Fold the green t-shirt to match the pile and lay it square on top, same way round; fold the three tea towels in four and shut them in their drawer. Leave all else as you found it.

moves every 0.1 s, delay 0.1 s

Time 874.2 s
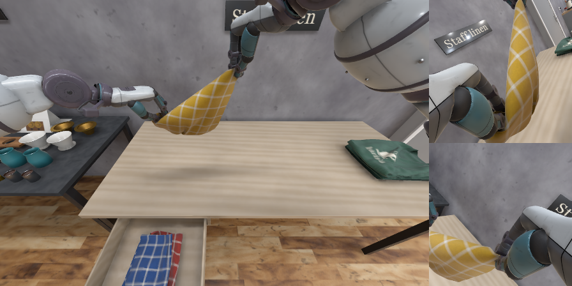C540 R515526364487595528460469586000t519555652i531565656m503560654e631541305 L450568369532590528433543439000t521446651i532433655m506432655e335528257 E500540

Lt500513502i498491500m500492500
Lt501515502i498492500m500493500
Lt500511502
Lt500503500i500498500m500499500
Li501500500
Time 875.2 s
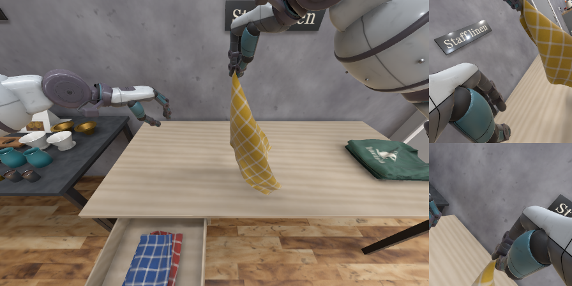C540 R515526364487595528460469586000t519555652i531565656m503560654e631541305 L450568369532591528433543439028t521467653i530418654m506417654e335528257 E500540

hold
Lt500503500i500497500m500497500
Lt500507500i500493500m500493500
Lt500507500i500493500m500493500
hold
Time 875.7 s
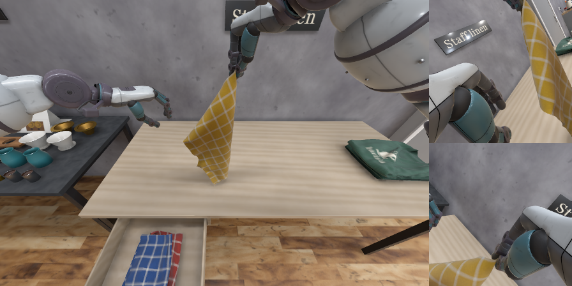C540 R515526364487595528460469586000t519555652i531565656m503560654e631541305 L450568369532591528433543439039t521472653i530412654m506412654e335528257 E500540

hold
hold
hold
hold
hold
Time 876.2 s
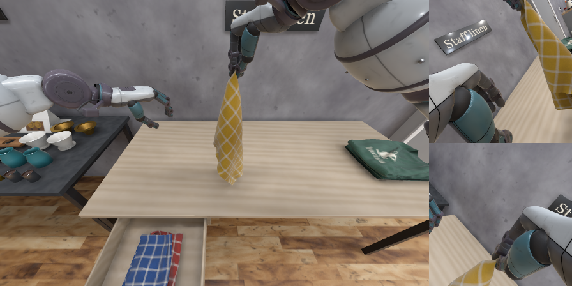C540 R515526364487595528460469586000t519555652i531565656m503560654e631541305 L450568369532591528433543439044t521474653i530410654m506409654e335528257 E500540

hold
hold
hold
hold
hold
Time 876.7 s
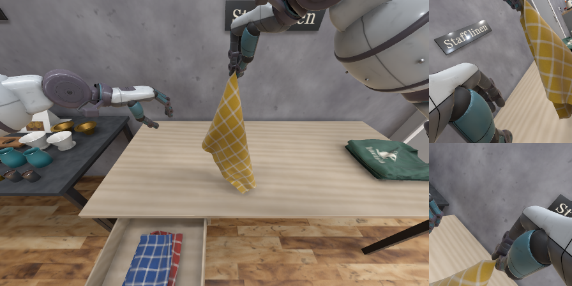C540 R515526364487595528460469586000t519555652i531565656m503560654e631541305 L450568369532591528433543439045t521474653i530410654m506409654e335528257 E500540

hold
hold
hold
hold
hold
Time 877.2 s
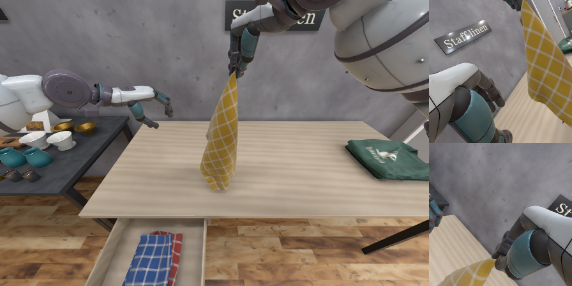C540 R515526364487595528460469586000t519555652i531565656m503560654e631541305 L450568369532591528433543439045t521474653i530410654m506409654e335528257 E500540

hold
hold
hold
hold
hold
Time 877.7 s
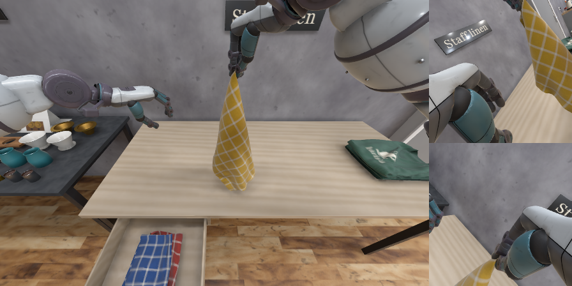C540 R515526364487595528460469586000t519555652i531565656m503560654e631541305 L450568369532591528433543439045t521474653i530410654m506409654e335528257 E500540

hold
hold
hold
hold
hold
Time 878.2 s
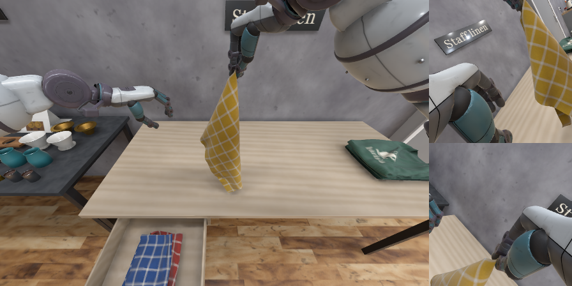C540 R515526364487595528460469586000t519555652i531565656m503560654e631541305 L450568369532591528433543439045t521474653i530410654m506409654e335528257 E500540

hold
hold
hold
hold
hold
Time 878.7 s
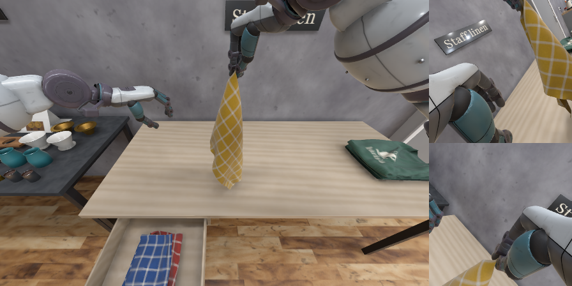C540 R515526364487595528460469586000t519555652i531565656m503560654e631541305 L450568369532591528433543439045t521474653i530410654m506409654e335528257 E500540

hold
hold
hold
hold
hold
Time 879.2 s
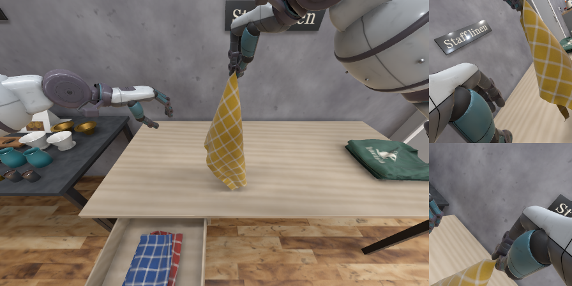C540 R515526364487595528460469586000t519555652i531565656m503560654e631541305 L450568369532591528433543439045t521474653i530410654m506409654e335528257 E500540

hold
hold
hold
hold
hold
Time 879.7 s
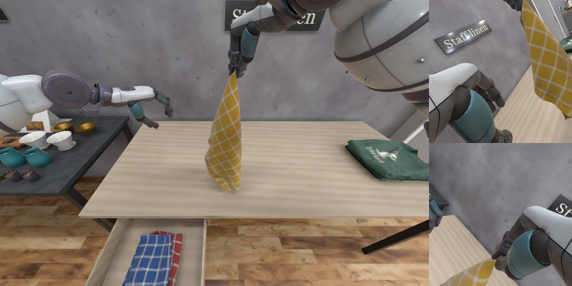C540 R515526364487595528460469586000t519555652i531565656m503560654e631541305 L450568369532591528433543439045t521474653i530410654m506409654e335528257 E500540

hold
hold
hold
hold
hold
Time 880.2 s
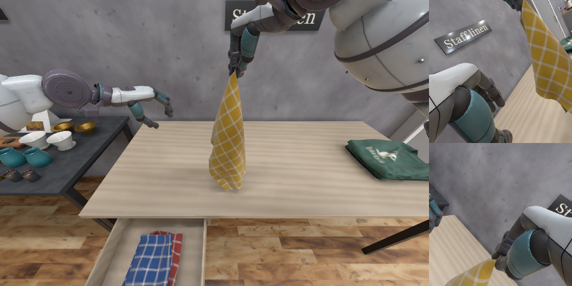C540 R515526364487595528460469586000t519555652i531565656m503560654e631541305 L450568369532591528433543439045t521474653i530410654m506409654e335528257 E500540

hold
hold
hold
hold
hold
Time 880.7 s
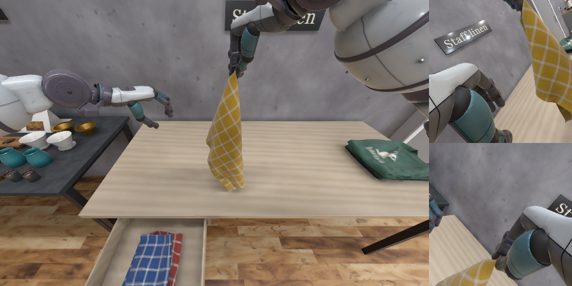C540 R515526364487595528460469586000t519555652i531565656m503560654e631541305 L450568369532591528433543439045t521474653i530410654m506409654e335528257 E500540

hold
hold
hold
hold
hold
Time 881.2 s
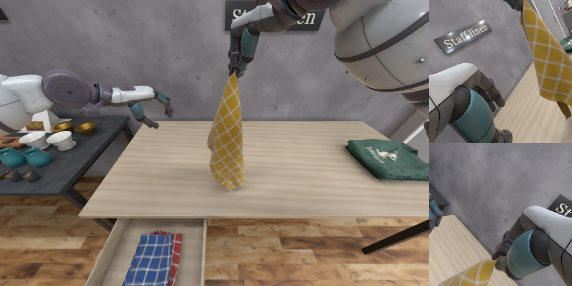C540 R515526364487595528460469586000t519555652i531565656m503560654e631541305 L450568369532591528433543439045t521474653i530410654m506409654e335528257 E500540

hold
hold
hold
hold
hold
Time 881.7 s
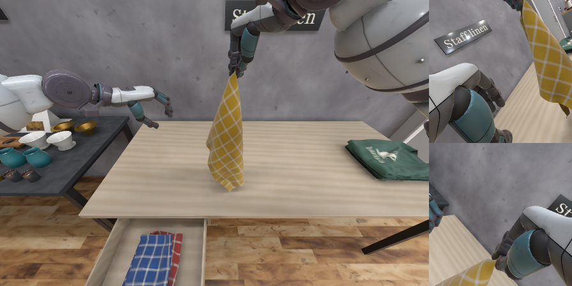C540 R515526364487595528460469586000t519555652i531565656m503560654e631541305 L450568369532591528433543439045t521474653i530410654m506409654e335528257 E500540

hold
hold
hold
hold
hold
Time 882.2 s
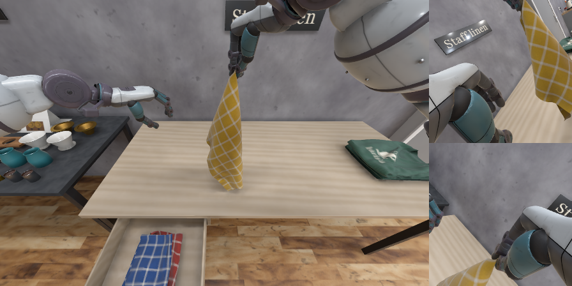C540 R515526364487595528460469586000t519555652i531565656m503560654e631541305 L450568369532591528433543439045t521474653i530410654m506409654e335528257 E500540

hold
hold
hold
hold
hold
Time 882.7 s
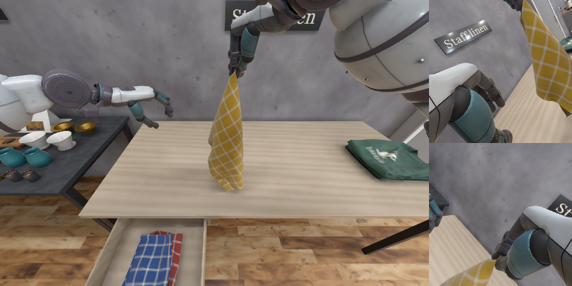C540 R515526364487595528460469586000t519555652i531565656m503560654e631541305 L450568369532591528433543439045t521474653i530410654m506409654e335528257 E500540

hold
hold
hold
hold
hold
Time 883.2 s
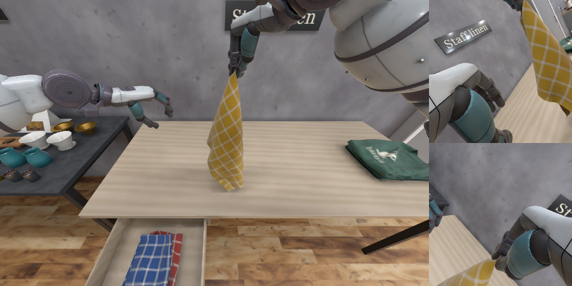C540 R515526364487595528460469586000t519555652i531565656m503560654e631541305 L450568369532591528433543439045t521474653i530410654m506409654e335528257 E500540

hold
hold
hold
hold
hold
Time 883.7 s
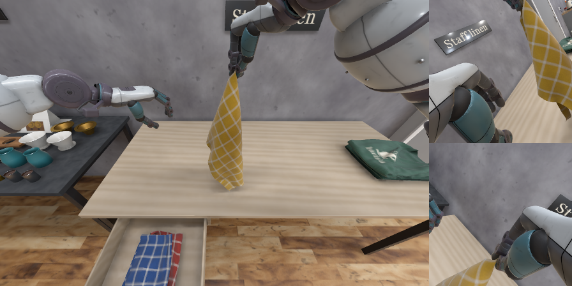C540 R515526364487595528460469586000t519555652i531565656m503560654e631541305 L450568369532591528433543439045t521474653i530410654m506409654e335528257 E500540

hold
hold
hold
R500499500500498498500 L499502500499499498500t500498500i500502500m500502500
R499499500501496497500 L497505499498498496500t500495500i500505500m500505500
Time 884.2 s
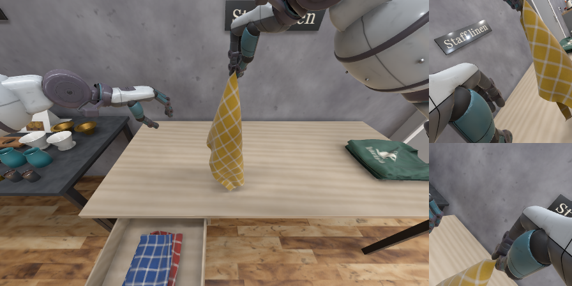C540 R515526364487595528459469586000t519555652i531565656m503560654e631541305 L450568369532590528433543439044t521474653i530410654m506409654e335528257 E500540

R498499500502493495500 L495507498498496493500
R498498499502491494500 L494508498498495491500t500496500i500505500m500505500
R498497499502490493500 L493510497497494490500t500497500
R498498500502489493500 L493511496497493489500t501497500m500501500
R498498500502488493500 L494511496497493489500t501485497i500510498m500505499
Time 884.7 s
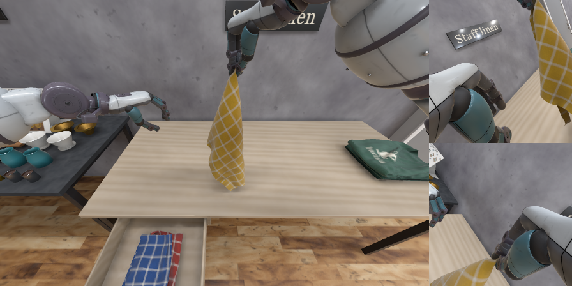C540 R515525364493595530444471578000t519555652i531565656m503560654e630540306 L447572368543586527445548432032t521468653i530416654m506416654e332533251 E500540

R499498499503488493500 L494512497497494489500t500499500i500501500m500501500
R499498499503489493500 L494512497497494488500t500494499i500504499m500503499
R499498499502489493500 L494511497497493488500t499507502i500495501m500498501
R498498499502488492500 L495511497497493489500t500505501
R498498499502489493500 L496510496497494490500
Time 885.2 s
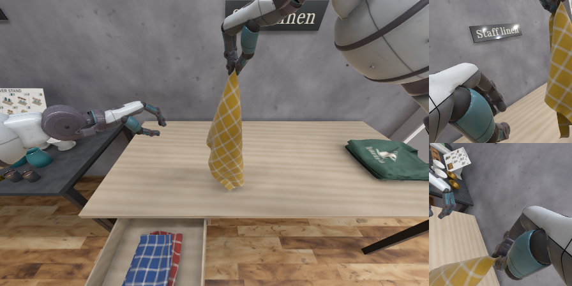C540 R514524364499594534425477562000t519555652i531565656m503560654e629539307 L445577366557577529466554423025t521464653i530419654m506418654e330537245 E500540

R499499500502491494500 L497509497497495491500
R500499500502493496500 L497506498498496494500
R500500500501495497500 L498505498499497495500
R500500500501495497500e499495500 L499504498499497495500
R499499500501495497500 L499504498498497495500
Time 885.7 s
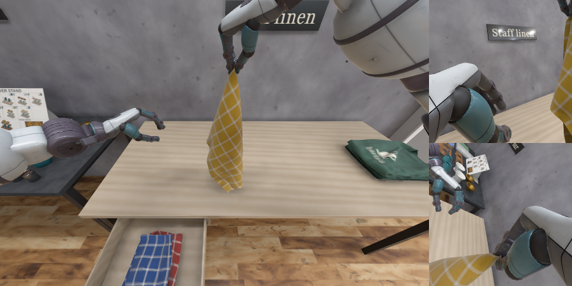C540 R514523364502593537415482550000t519555651i531564656m503560654e629538307 L444581365565570530479554419030t521467653i530417654m506417655e329544241 E500540

R500499500501495497500 L498505498498497495500
R500500499502495497500 L498504498498497495500
R500500500502495497500 L498505498498497495500
R500499500502494497500 L498505499498498494500
R500499499505492497500 L498507498495498493500
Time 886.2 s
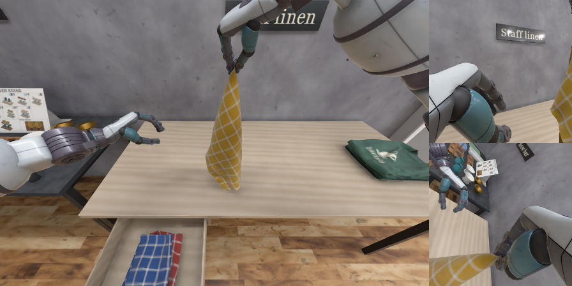C540 R514523364504591540410485541000t519555651i531564656m503560654e628537307 L443583363569565531488553416030t521467653i530417654m506417655e329550238 E500540

R500500498508491497500 L497508497493497492500
R501500498509490497500 L498509497492497491500
R501500498508490497500 L498510496491497491500
R500500499508490497500 L498509497492497491500
R501500499509490497500 L498510497492497491500
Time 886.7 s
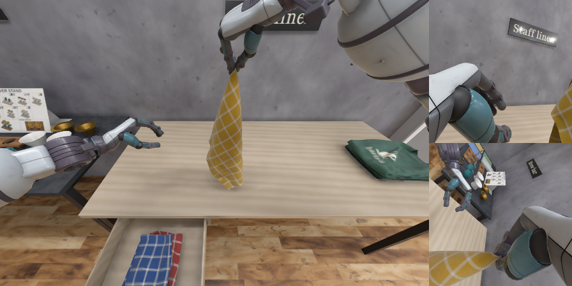C540 R514522364501585553404486523000t519555651i531564656m503560654e631540305 L442588362577558526500541409030t521467653i530417654m506417655e329553236 E500540

R501500499509489497500 L499511497491497491500
R501500498509489497500 L499508497491497491500
R501500499509490497500 L500509496492497491500
R501500499508490497500 L500509495492497492500
R501501499508490497500 L500510495491497492500
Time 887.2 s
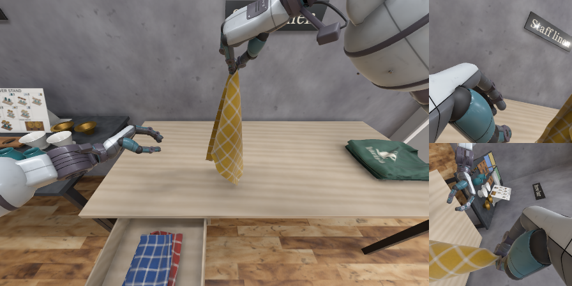C540 R514522364494574566401489502000t518556651i531564655m503560654e634544302 L442593360585548522511525404030t521467653i530417654m506417655e329557234 E500540

R500501499509489497500 L499508497492497491500
R501501499509489497500e505505494 L500510496492498491500
R501501499508490497500 L500510496492498491500
R501500499508491497500 L501507496492497492500
R501501500506492498500 L501508496493498493500
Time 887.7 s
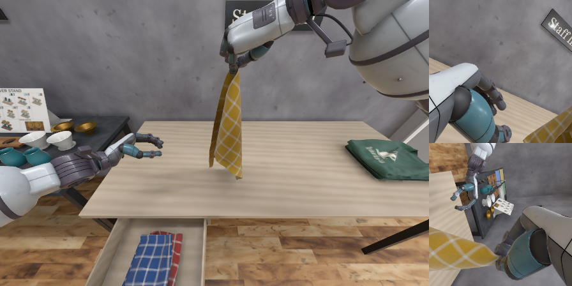C540 R514522363484564575402496482000t518555651i531564655m503560654e637548299 L442597357591536520518508402030t521467653i530417654m506417655e329560232 E500540

R501500500505494498500 L501504498495498495500
R500501500503496499500 L501503499497499497500
hold
hold
hold
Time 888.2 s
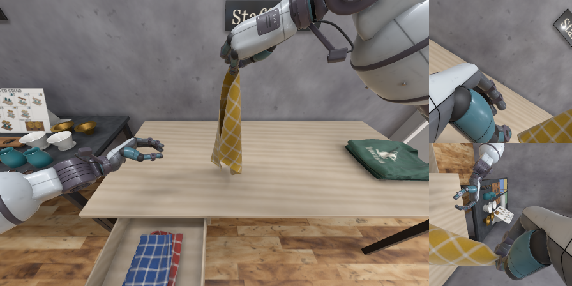C540 R514522363479559578403500474000t518556651i531564655m503560654e638549299 L443599356593531519520500402030t521467653i530417654m506417655e329561232 E500540

hold
hold
R500500500501500500500
hold
hold
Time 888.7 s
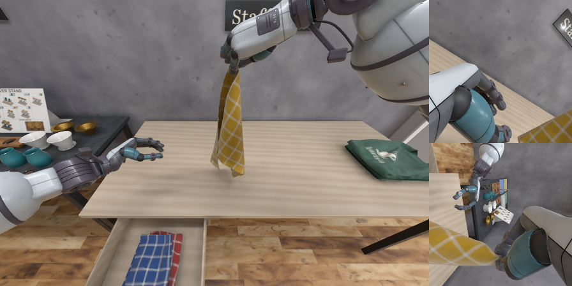C540 R514522363479559578403500474000t518556651i531564655m503560654e638549299 L443599356593532519520500402030t521467653i530417654m506417655e329561232 E500540

hold
hold
hold
hold
hold
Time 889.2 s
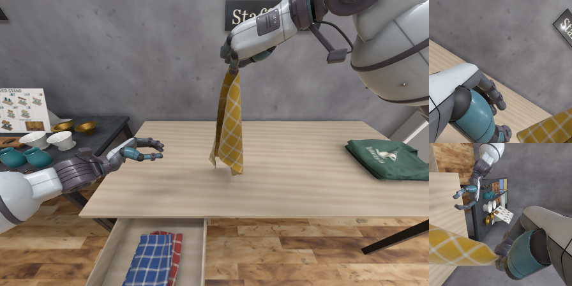C540 R514522363479559578403500474000t518556651i531564655m503560654e638549299 L443599356593532519520500402030t521467653i530417654m506417655e329561232 E500540

hold
hold
hold
R500498506 L500501499
R500496514 L500502499
